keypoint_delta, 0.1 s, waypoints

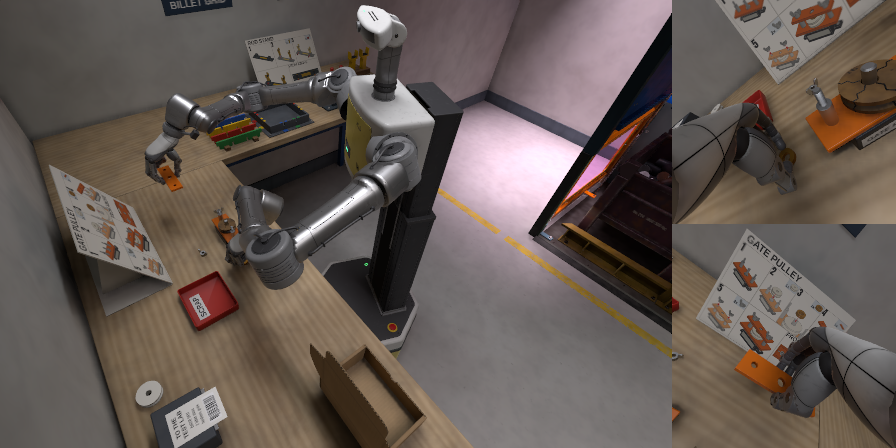R -524 745 917, 0 100 0, -80 0 -60, 32, tips 14 25 134, 26 73 135, 7 73 136, -12 46 60. L -266 928 718, 0 100 0, 79 0 61, 10, tips 17 -32 122, 18 -68 124, 7 -47 72, -11 -45 64. Base. Camera 938, 3 72 70, 100 -4 0

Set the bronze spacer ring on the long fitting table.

R500499500489500490513500508t499529491i499487496m500487495r500500500 L501500500503500502495500496t500501500i500499500m500500499r500500499 B500500500
